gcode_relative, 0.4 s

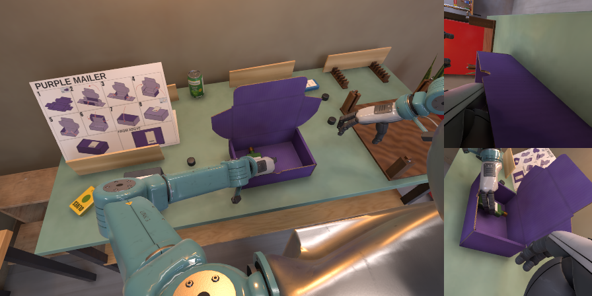R 436 -250 953, 7 -5 -100, 58 82 0, 83, tips 15 -3 125, 21 95 126, 4 96 125. L 471 47 825, 61 0 -79, 1 100 0, 55, tips 15 -11 124, 21 -80 125, 4 -81 126. Base. Camera 65 220 1517, 59 -8 -81, -18 -98 -4

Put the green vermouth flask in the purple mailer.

T1 G91 G1 X0.0 Y0.0 Z0.0 A0.0 B0.0 C0.0 S83.5
T2 G91 G1 X0.0 Y0.0 Z0.0 A0.0 B0.0 C0.0 S63.6
T2 M100 (thumb) -0.8 7.1 0.1
T2 M100 (index) 0.2 -7.3 0.0
T2 M100 (middle) 0.0 -7.1 0.1
